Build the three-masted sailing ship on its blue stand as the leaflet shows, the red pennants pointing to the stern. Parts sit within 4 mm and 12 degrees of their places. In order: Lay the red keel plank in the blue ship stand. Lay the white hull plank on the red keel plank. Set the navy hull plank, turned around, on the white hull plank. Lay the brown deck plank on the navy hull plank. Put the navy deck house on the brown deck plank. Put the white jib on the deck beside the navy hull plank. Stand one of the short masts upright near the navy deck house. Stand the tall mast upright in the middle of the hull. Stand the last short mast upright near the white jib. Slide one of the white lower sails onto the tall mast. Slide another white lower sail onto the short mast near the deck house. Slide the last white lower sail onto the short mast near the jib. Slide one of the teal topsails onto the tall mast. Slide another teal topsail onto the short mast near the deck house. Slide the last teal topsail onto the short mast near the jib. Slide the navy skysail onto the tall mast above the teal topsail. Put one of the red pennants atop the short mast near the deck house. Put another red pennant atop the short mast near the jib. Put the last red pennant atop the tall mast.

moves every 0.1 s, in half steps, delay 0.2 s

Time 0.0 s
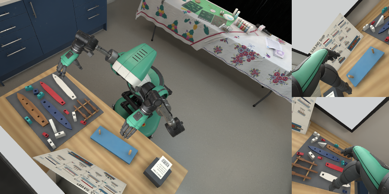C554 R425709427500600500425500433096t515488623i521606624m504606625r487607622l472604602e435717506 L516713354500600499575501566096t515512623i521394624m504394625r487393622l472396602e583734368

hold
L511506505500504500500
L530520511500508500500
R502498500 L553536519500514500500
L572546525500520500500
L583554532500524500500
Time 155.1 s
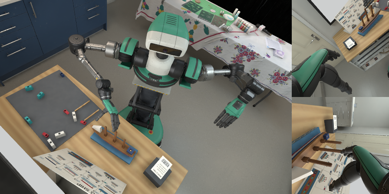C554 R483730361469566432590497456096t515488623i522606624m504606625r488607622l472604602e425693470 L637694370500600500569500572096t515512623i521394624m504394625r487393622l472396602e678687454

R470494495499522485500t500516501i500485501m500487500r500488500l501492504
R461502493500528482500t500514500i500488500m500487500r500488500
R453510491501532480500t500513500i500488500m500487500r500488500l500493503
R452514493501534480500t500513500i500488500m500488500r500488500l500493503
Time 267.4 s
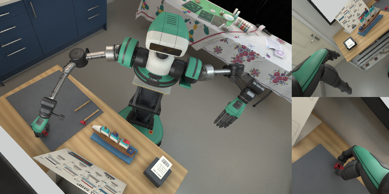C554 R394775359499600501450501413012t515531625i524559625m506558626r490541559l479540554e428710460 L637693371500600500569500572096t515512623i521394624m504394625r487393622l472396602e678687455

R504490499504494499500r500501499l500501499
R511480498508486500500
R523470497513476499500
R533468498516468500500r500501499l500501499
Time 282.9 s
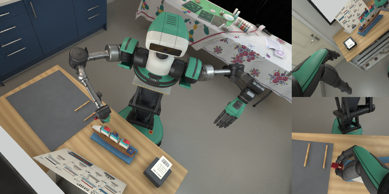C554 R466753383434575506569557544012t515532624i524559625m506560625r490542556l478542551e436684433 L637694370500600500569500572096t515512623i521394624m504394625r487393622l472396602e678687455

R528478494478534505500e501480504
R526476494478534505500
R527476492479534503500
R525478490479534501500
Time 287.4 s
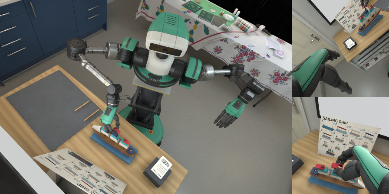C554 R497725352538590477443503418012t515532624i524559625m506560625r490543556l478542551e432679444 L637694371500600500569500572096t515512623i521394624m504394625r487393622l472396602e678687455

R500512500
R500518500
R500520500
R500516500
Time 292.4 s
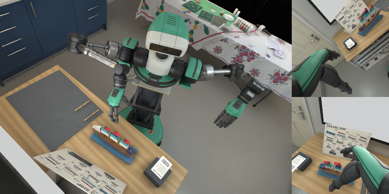C554 R504701365539589478443505418096t515487623i524606624m507606626r490540566l478540560e432671448 L637694370500600500569500572096t515512623i521394624m504394625r487393622l472396602e678687455

hold
hold
hold
hold
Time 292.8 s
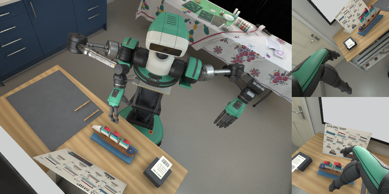C554 R504701365539589478443505418096t515487623i524606624m507606626r490540566l478540560e432671448 L637694370500600500569500572096t515512623i521394624m504394625r487393622l472396602e678687455

done
